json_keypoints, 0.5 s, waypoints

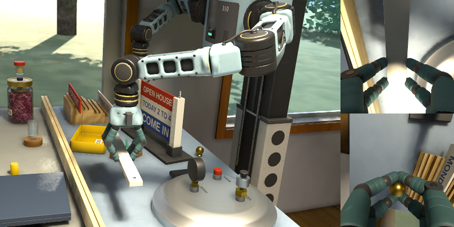R 268 -358 132, 1 -1 -100, 97 23 0, 0, tips 19 -4 129, 19 6 130, -19 6 130, -19 -3 129. L 518 271 125, 0 0 -100, -99 10 0, 24, tips 18 19 130, 19 -21 131, -19 -21 131, -19 19 130. Base. Camera 826 1220 556, -39 -87 -30, -92 39 8
{"right": {"points": [267.7, -357.1, 251.6, 258.7, -360.2, 131.5, 278.2, -355.7, 131.6], "thumb": [18.7, -3.6, 128.6], "index": [18.6, 5.7, 129.5], "middle": [-18.6, 5.9, 129.6], "ring": [-18.6, -3.5, 129.1]}, "left": {"points": [518.0, 271.9, 245.3, 496.1, 273.7, 125.3, 539.8, 269.2, 125.3], "thumb": [18.1, 19.0, 130.0], "index": [18.6, -21.0, 130.8], "middle": [-18.6, -20.8, 130.8], "ring": [-18.6, 19.3, 130.2]}, "base": [0.0, 0.0, 0.000]}

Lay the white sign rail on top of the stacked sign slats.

{"right": {"points": [268.0, -356.9, 383.1, 258.9, -360.0, 263.0, 278.4, -355.4, 263.1], "thumb": [18.9, 20.8, 111.0], "index": [18.6, -31.3, 98.5], "middle": [-18.6, -30.9, 98.7], "ring": [-18.6, 31.2, 98.4]}, "left": {"points": [518.1, 271.8, 377.0, 503.5, 272.9, 257.0, 532.5, 269.9, 257.0], "thumb": [18.2, -9.1, 116.0], "index": [18.6, 22.0, 102.3], "middle": [-18.6, 23.1, 102.3], "ring": [-18.6, -21.7, 104.2]}}
